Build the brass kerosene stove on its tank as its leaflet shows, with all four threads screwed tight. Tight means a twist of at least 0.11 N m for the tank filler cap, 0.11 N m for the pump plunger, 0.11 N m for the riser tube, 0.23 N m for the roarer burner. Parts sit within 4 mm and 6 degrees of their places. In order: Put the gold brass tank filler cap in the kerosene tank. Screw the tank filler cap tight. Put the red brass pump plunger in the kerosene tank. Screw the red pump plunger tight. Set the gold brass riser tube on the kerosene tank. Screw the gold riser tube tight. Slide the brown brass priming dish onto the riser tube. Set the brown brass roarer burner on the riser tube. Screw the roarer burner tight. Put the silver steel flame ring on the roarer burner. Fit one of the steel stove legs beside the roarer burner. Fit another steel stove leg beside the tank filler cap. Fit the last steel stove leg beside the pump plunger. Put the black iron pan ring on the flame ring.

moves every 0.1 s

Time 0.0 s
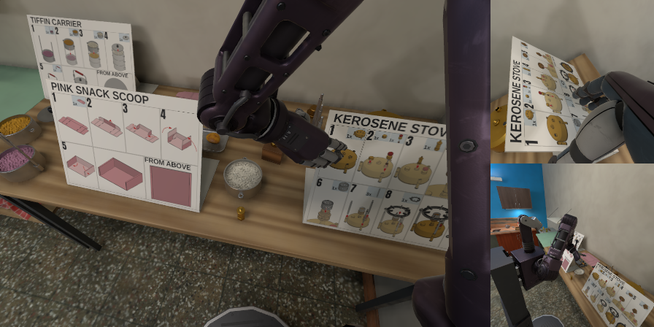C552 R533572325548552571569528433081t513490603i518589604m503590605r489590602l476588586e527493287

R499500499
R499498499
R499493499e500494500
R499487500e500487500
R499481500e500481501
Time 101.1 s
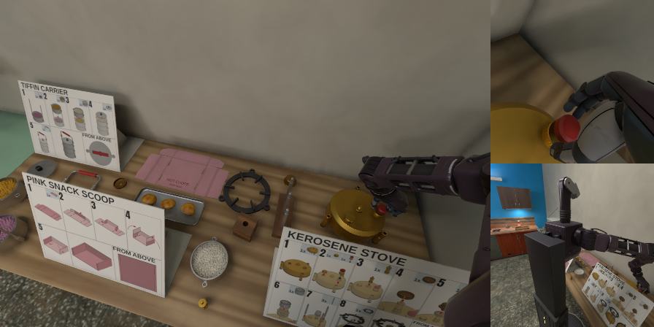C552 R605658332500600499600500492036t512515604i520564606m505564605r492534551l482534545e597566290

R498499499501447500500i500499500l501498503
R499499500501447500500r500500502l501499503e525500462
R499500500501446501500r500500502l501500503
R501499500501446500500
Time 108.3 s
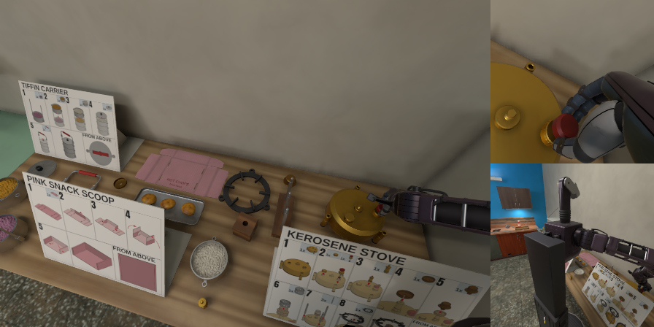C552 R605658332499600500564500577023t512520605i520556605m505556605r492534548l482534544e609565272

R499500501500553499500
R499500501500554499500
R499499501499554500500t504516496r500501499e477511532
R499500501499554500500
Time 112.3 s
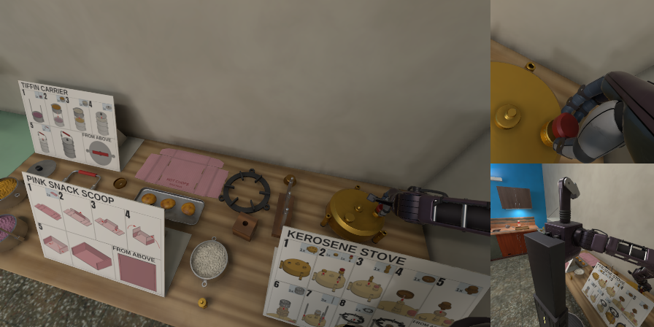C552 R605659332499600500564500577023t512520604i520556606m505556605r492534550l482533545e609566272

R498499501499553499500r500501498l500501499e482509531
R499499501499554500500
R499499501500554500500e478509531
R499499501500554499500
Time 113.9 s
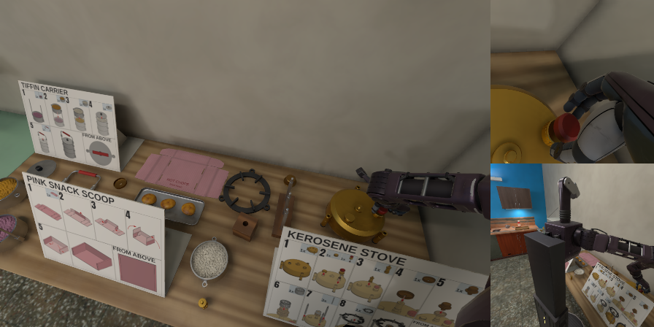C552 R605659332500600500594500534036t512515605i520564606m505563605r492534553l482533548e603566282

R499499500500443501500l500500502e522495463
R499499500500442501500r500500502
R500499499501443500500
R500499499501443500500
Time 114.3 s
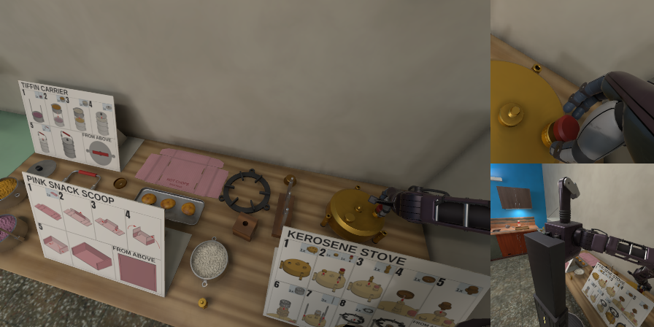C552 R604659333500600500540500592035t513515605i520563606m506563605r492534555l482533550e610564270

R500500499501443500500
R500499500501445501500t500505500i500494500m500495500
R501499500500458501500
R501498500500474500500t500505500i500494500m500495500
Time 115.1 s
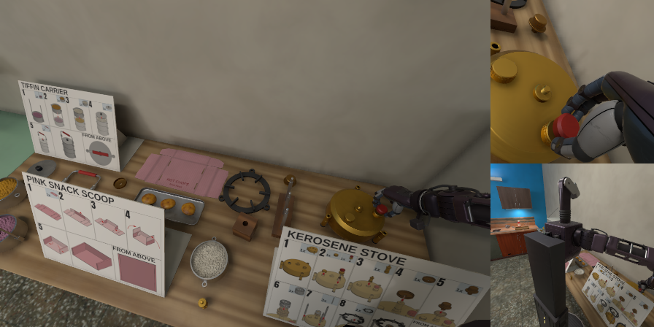C552 R604659332500600500458500591025t513520605i520557605m505558605r492534555l482533550e610564271

Rt500515496i499492498
Rt500515496i499491498m500493498r500500498l501501498
R499498501r500500498
Rm500494498r500500498l500500498
R499498501r500500498l500500498
hold
Rr499500498l500500498
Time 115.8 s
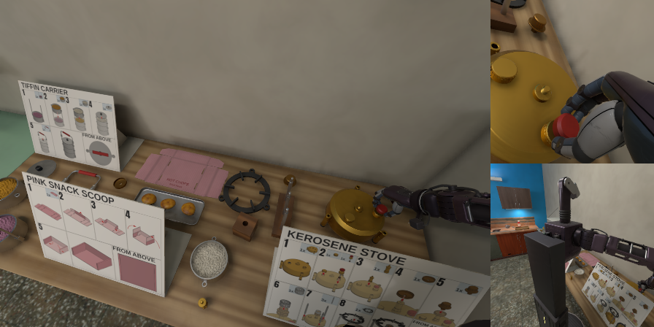C552 R604659332500600500458500591023t514520604i521556605m505556605r492534550l482533545e610564271

hold
Rt501523493i498488497m500491497r500501498l500501499
R500498501500501500500t501529489i498485495m500488495l500501499
R500498501500504500500r500501499
R499498501500509500500t501530488i497484494m500487495r500501499l500501499
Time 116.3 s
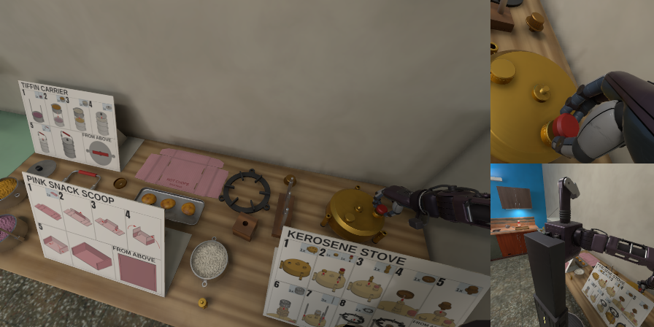C552 R604659332499600500462500592022t513521604i521555605m505556605r492535548l482534544e610564271

R499498501500515500500
R500499501500523499500t503530488
R500499501500528499500
R500498501501531499500
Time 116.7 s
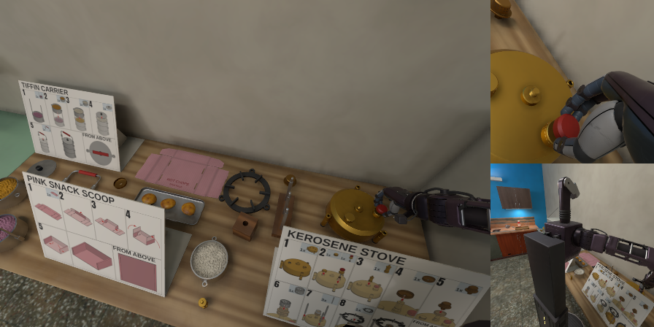C552 R604659333500600500493500600022t511521604i521555605m506556605r492535547l482535543e611563269

R500498501501531500500
R500499501500531500500
R501499501500531500500t508531488i497486495r499501499
R501498500500531500500
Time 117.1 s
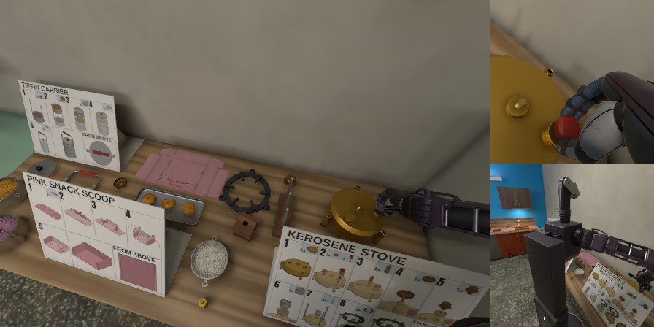C552 R604659333499600500535500594021t507521604i520553605m506556605r492536547l482535543e611564268

R501498500500531499500t511531488m498486494e495502511
R501499500500532499500
R501498500500527499500t513531488
R499499499500500500500t516531488
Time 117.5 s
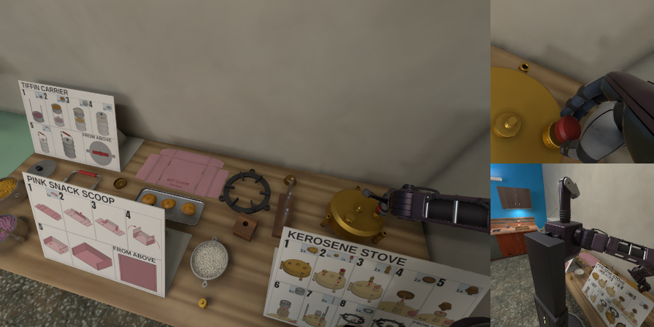C552 R604659333500600500567500575020t503521603i520553605m505556605r491536547l482535543e609566272

hold
Rt519531487
hold
hold
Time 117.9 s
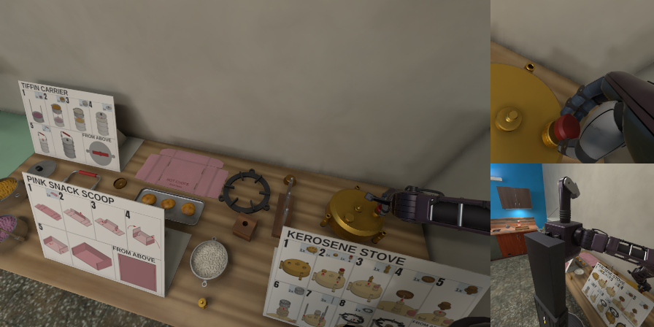C552 R604659332499600500558500581021t507521604i521554605m505556605r491536547l482535543e609566271

Rt515530488
Rt509515497i498493498m500493498
Rt500499500i500501500m500501500
Rt500498500i500502500m500502500
Rt500496500i500504500m500504500
Rt503491500i500510500m500509500r500499502l500499502
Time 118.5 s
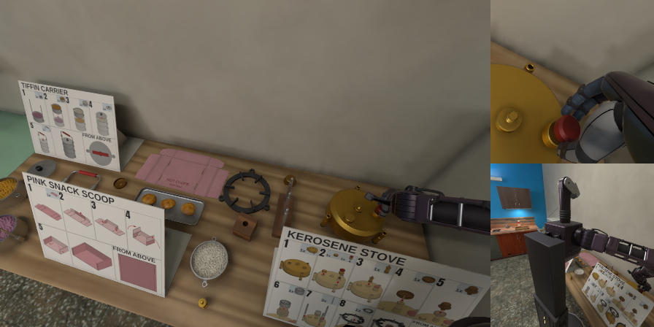C552 R604659333499600500559500581028t506518604i521557605m505560605r491536547l482535543e609566271

Rt505492500i499510500m500509500r500499503l500498503
Rt505496500i499506500m500504500r500498506l501498505
Rt504500500l500500503
Rt502502500r500500503l500500503
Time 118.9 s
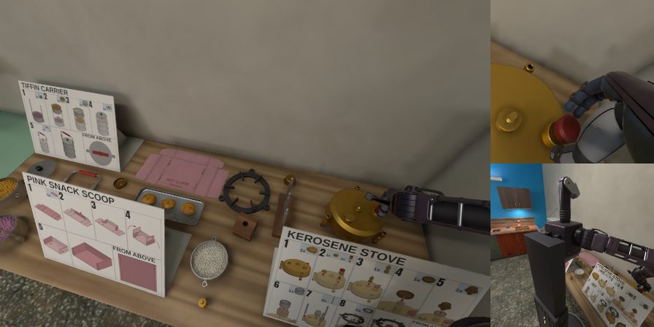C552 R604659333499600500559500581040t512513604i520565605m505566605r491534553l481534548e609566271

Rr500500502
hold
Rr500500502l501500501
Rm501500500
Rr500500501
hold
R499500499l500499501
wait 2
R499498500
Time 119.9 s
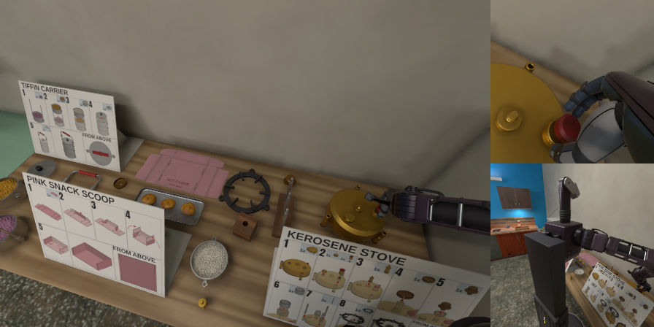C552 R604659332499600500559500581039t512513604i520565605m506565605r491534555l482532550e609566271

R499492500
R499483500499500499500t501500500
R499472500497502498500t501508499i500496499m500496499l501501499
R499465500495505498500t501503500i500497500m500497500l501500500
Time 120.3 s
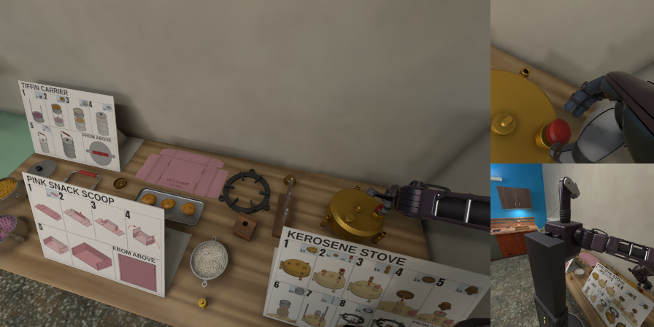C552 R604653332501600499560501580037t513515604i520564605m506565605r491534555l482533550e611563269

R500465498494507498500t501510499i500495500m499495499r500500499l500500499
R501469496494508497500t500498501i500501501m500500501r500500501l500500501
R503477493496508497500i500501500m500501500
R503484491497506498500r500500501
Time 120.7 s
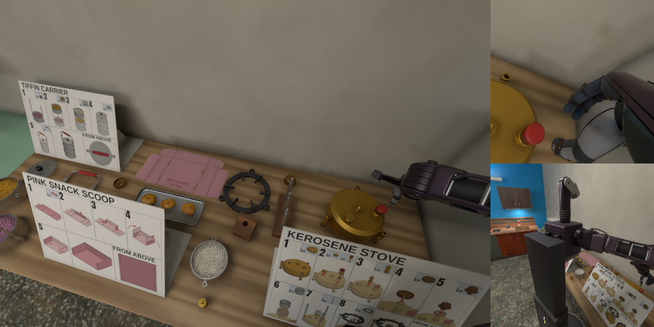C552 R605640331504600491568504573032t513518604i520562605m505562605r491534556l482533550e613559266

R502492493
Rl500500499
hold
R499499500
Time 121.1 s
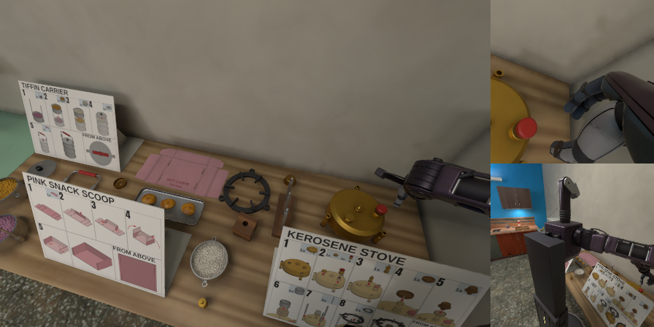C552 R606638329504599490570505571034t513516605i520563605m505563605r491534556l482533550e613558264

hold
B500504500
B500512500
B500521501
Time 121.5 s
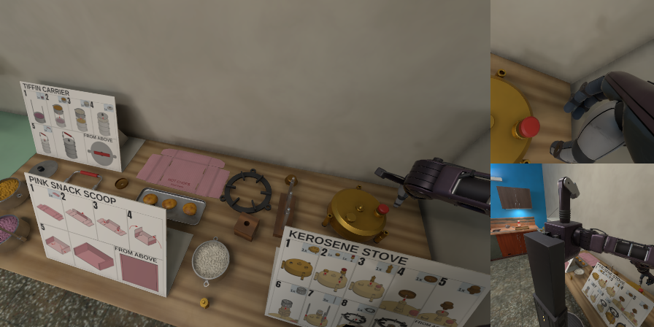C552 R605639329504599490570505571034t513516605i520563605m505563605r491534556l482533550e612558264

B501529501
B501538501
B501545500
R499500500500501500500 B501552501
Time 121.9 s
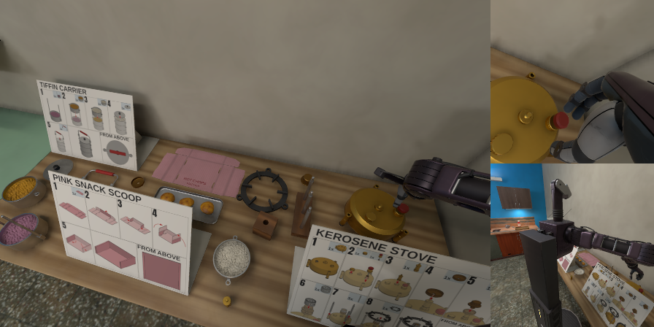C552 R605638329504599490570505571034t513516605i520563605m505563605r491534556l482533550e615558264

B501557501
B501563501
B501567501
B501570501
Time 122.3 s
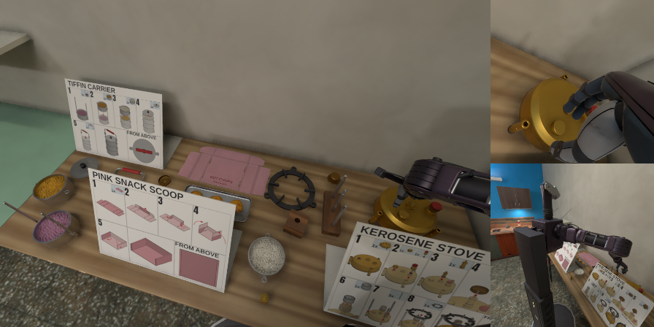C552 R606638329504599490571505571034t513516605i520563605m505563605r491534556l482533550e616558264

B501572501
B501574501
B501574501
B502574501
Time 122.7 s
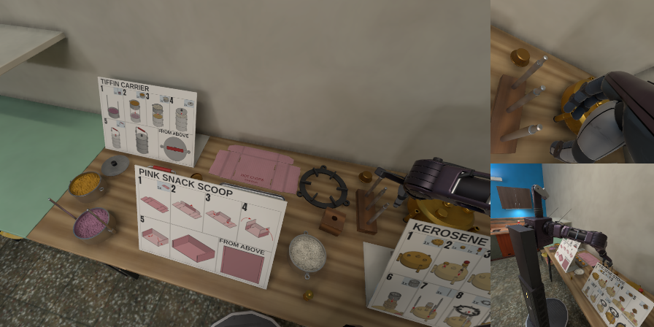C552 R606638329504599490571505571034t513516605i520563605m505563605r491534556l482533550e617558264

B502572501
B501568501
B501563501
B501558501
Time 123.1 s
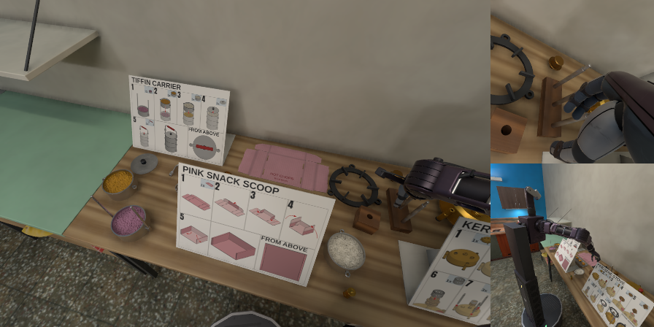C552 R607638329504599490571504571034t513516605i520563605m505563605r491534556l482533550e617558264

B501552501
B501546501
B501539501
B500531501
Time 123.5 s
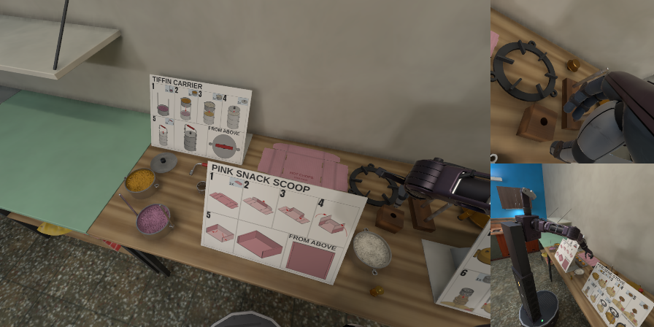C552 R607638329504599490571504571034t513516605i520563605m505563605r491534556l482533550e616558264

B500523500
B500514500
hold
hold
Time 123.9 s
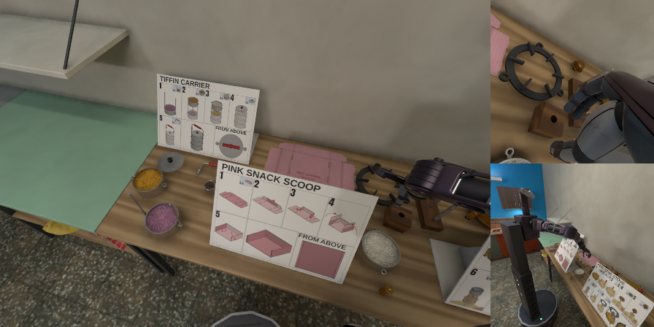C552 R607638329504599490571504571034t513516605i520563605m505563605r491534556l482533550e614558264

hold
hold
hold
hold
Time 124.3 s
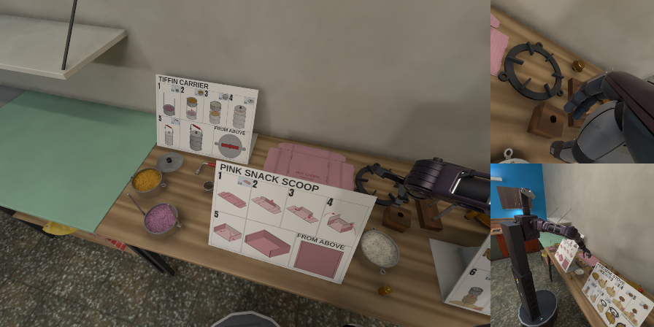C552 R606638329504599490571505571034t513516605i520563605m505563605r491534556l482533550e613558264

hold
hold
R499500498
R497502489501501498500
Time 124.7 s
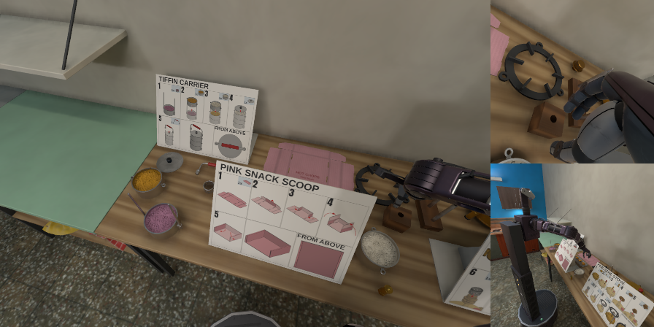C552 R606638329504599490571504571034t513516605i520563605m505563605r491534556l482533550e613558264

R495505477502502496500
R494511463503504496500
R493517453504506496500
R495525451504507497500
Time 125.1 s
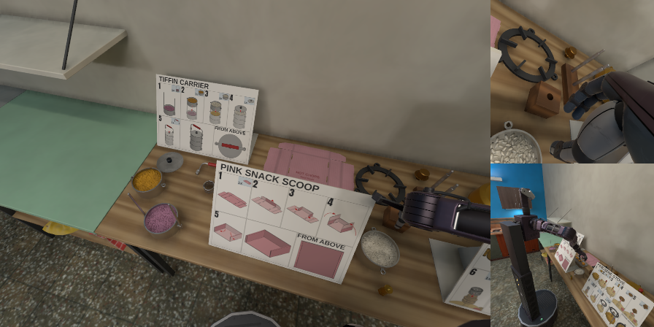C552 R604644313509599494575497566034t513516605i520563605m505563605r491534556l482533550e615559258

R496531453504507498500
R495531454503507500500
R493527452503506503500
R492523451503506505500
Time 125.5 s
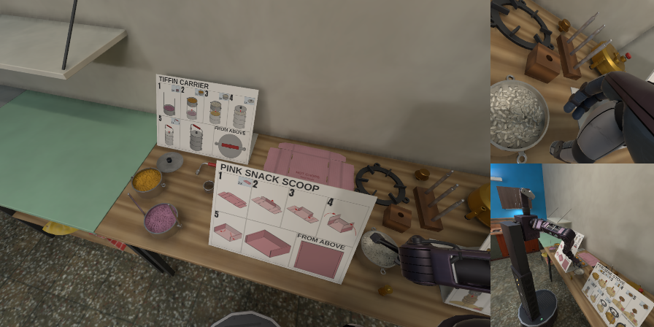C552 R602656294508600499581495559034t513516605i520563605m505563605r491534556l482533550e615562256

R491520454502506506500
R493520466501505506500
R495520481500504505500
R497513494
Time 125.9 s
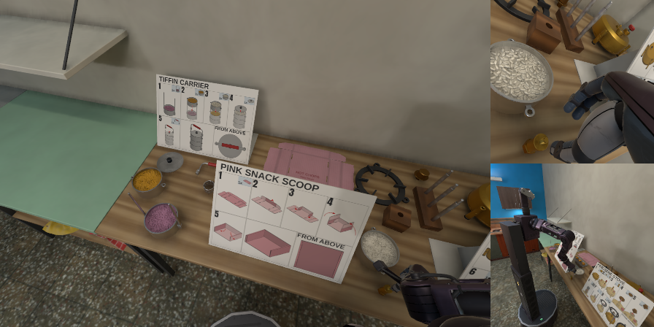C552 R600664282500600500585500553034t513516605i520563605m505563605r491534556l482533550e615564256

hold
R499500500
hold
hold
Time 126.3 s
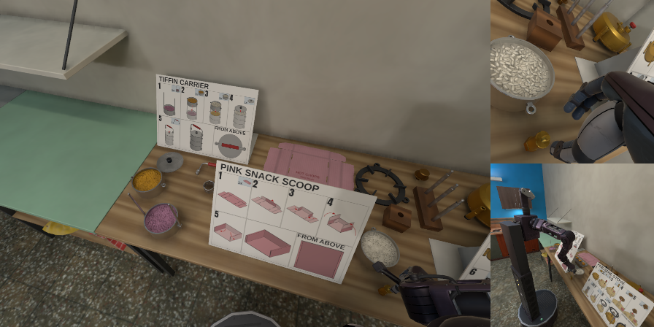C552 R600665282500600500585500553034t513516605i520563605m505563605r491534556l482533550e614565256

Re501501494
hold
Re501502492
hold
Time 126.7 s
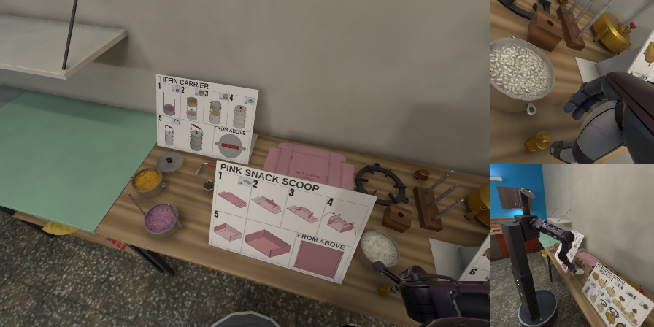C552 R600665282500600500585500553034t513516605i520563605m505563605r491534556l482533550e615566254

Re501502492
R499499501501500500500
Re501501493
hold
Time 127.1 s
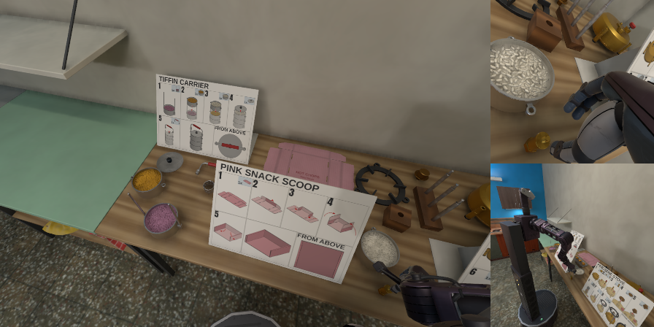C552 R600664282500600500585500553034t513516605i520563605m505563605r491534556l482533550e615566252

Re500503493
hold
Re500503492
hold
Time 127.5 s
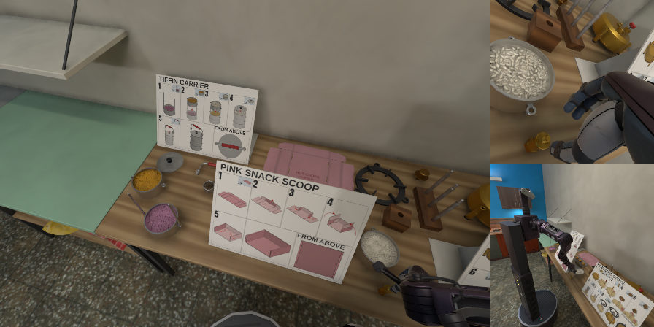C552 R600665282500600500585500553034t513516605i520563605m505563605r491534556l482533550e615568249

Re500503492
hold
Re500504490
Re500504488
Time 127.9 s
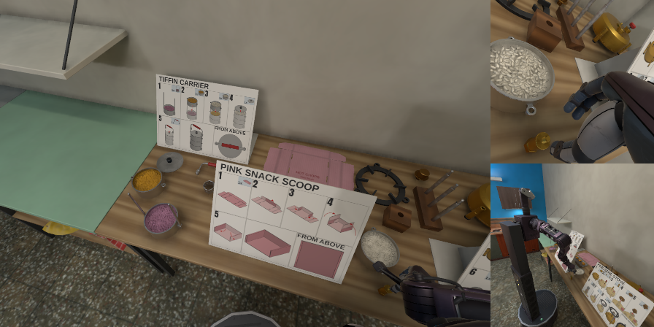C552 R600665282500600500585500553034t513516605i520563605m505563605r491534556l482533550e615568246

Re499506487
Re499506486
hold
hold
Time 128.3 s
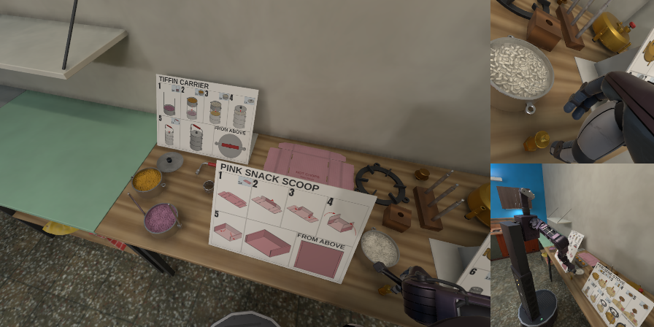C552 R600664282500600500585500553034t513516605i520563605m505563605r491534556l482533550e615570241

hold
hold
R499510500
R498520499
R498523499
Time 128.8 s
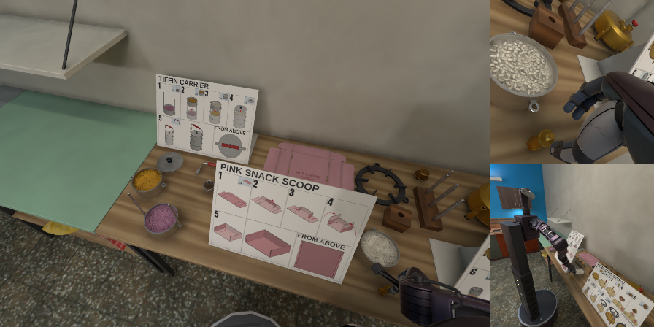C552 R600669282500600500585500553034t513516605i520563605m505563605r491534556l482533550e614575238

R498521499
R499520500
R499519500t500503500i500497500m500497500
R499517500t500505499i500499500m500498500r500500499
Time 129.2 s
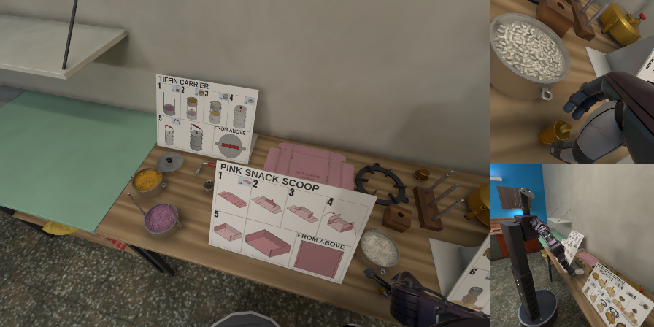C552 R600677281500600500585500553034t513516605i520562605m505562605r491534556l482533550e610584235

R499516501t500503500i500497500m500497500r500499500
R499510500t500505499r500500499
Rt500499500i500501500m500501500r500500501
Rt500499500i500499500m500500501r500501500
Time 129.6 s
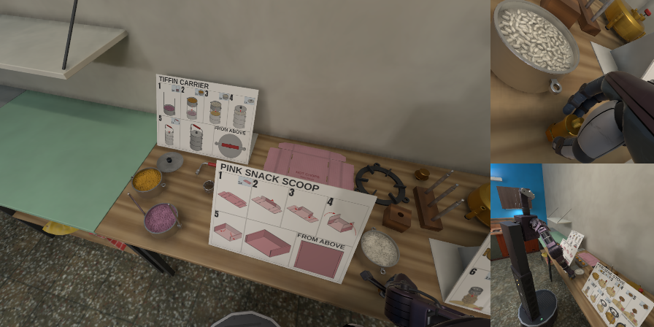C552 R600681281500600500585500553028t513520604i520560605m505561605r491534556l482533550e608588233

Rt500504500i500495500m500494500r500500501
Rt500511500i500489500m500488500
Rt500508500m500491499
Rt500504499i500498499m500498499r500500499
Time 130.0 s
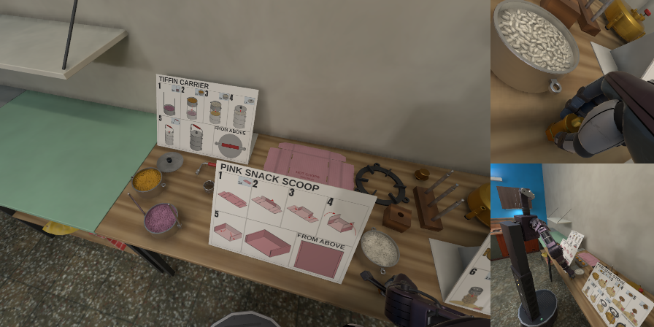C552 R600681281500600500585500553013t513526605i520552605m506552605r492534556l482533550e608588233

Rt501508497i499499499m500498498r500500497l501500498
Rt501513495i499497498m499495497
R499500501t501511496
Rt500510497i499494498m500493498r500500498l501500498
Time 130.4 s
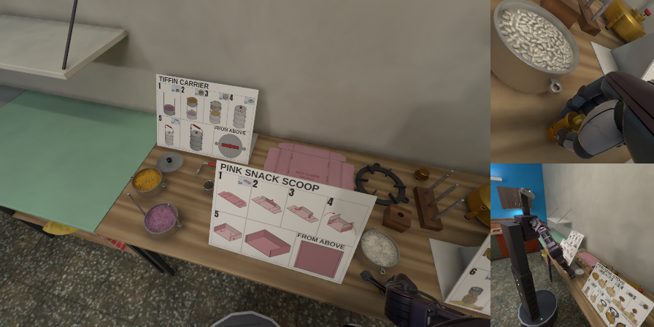C552 R600682282500600500585500553011t513529603i520553605m505553604r492534553l482533548e608588233

Ri499493498r500500498
Rr500500498l500500498
Rt500511497i499494499r500500498l500500498
R499497500
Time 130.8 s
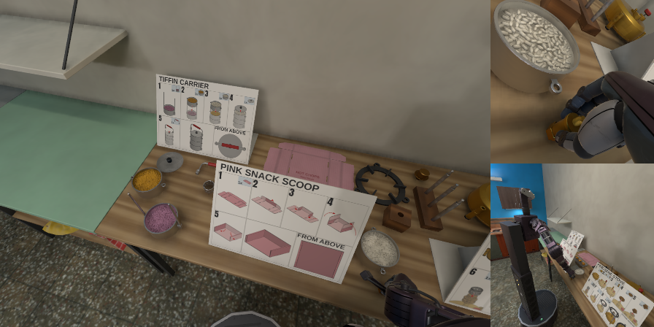C552 R600682282500600500585500553011t513528604i520552605m506552605r492534551l482533545e608588233

R499486500499501501500r500500498l500501498
R500474501499500502500
R501464502500494503500
R500460502500487504500i499495498m499494497r500501498l500501499
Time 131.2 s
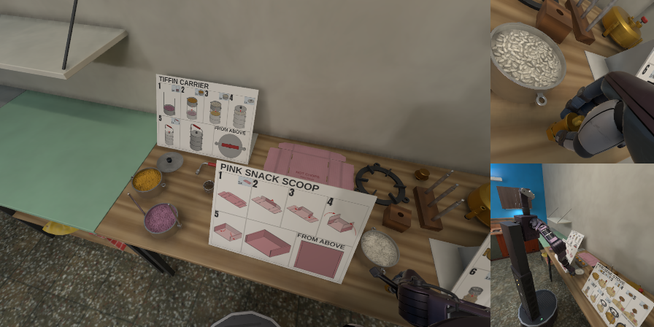C552 R600670282497600500582503557011t513528604i520552605m506552605r492534549l482534544e613578237

R499461502500483504500
R498463503500481504500
R497465503500480504500
R498465503500480504500e491447541
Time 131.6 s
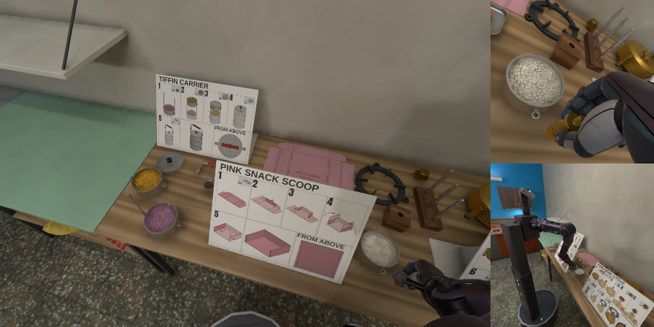C552 R599655282491600499563507577011t513528604i519552605m505552605r492534548l482535543e615552256

R500465504501481503500e491453521
R500464504502481503500e492455507
R499465504502481503500t500511496r500501499e492460499
R499466506502480503500e493462489
